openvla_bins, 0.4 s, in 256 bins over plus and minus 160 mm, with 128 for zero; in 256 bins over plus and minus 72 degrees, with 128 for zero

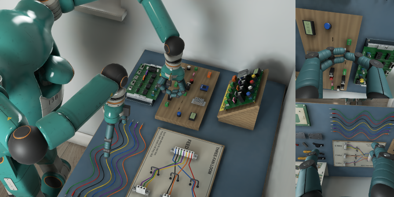R -101 113 1488, -5 73 68, 24 -65 72, 126, tips 0 -75 146, 12 74 147, -12 74 147. L 93 -16 1929, -2 74 67, -96 -20 20, 0, tips 0 8 130, 12 -8 131, -12 -8 131. Base. Camera 1357, 5 -73 -68

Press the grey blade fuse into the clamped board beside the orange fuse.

128 128 128 128 128 128 255 128 128 128 128 128 128 128 128 128 73 96 160 128 130 130 0 128 128 128 128 128 128 128 128 128 128 128 128
